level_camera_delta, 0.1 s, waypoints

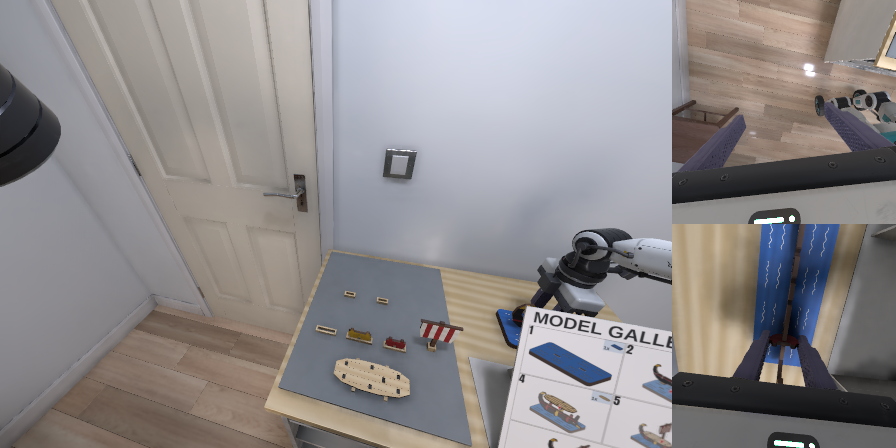R 517 536 333, 2 100 0, -25 0 -97, 45. L -527 224 114, 0 100 0, 99 0 11, 128. Base. Camera 593, 0 57 82, 100 0 0

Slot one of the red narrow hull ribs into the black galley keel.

R500501500500501502515 L500500500 B500500500
